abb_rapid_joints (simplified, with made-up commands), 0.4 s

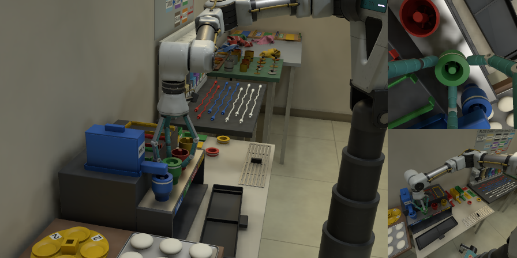R joints 80 19 -97 91 80 -80 -23, 589 2 203, 0 0 -100, -9 100 0, 48, tips 0 -30 198, 26 16 199, -26 16 199. Torso joints 461. Base. Camera 765 1079 742, -20 -91 -37, -98 20 3
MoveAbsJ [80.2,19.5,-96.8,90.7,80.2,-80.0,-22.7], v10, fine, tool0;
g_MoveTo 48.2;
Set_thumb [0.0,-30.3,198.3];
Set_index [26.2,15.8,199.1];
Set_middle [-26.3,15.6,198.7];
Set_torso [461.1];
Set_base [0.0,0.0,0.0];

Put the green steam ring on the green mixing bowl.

MoveAbsJ [80.1,19.3,-96.9,90.5,80.1,-80.0,-22.7], v10, fine, tool0;
g_MoveTo 53.8;
Set_thumb [0.0,-33.4,198.4];
Set_index [29.3,18.1,199.2];
Set_middle [-29.1,17.4,198.8];
Set_base [0.0,-0.1,0.0];
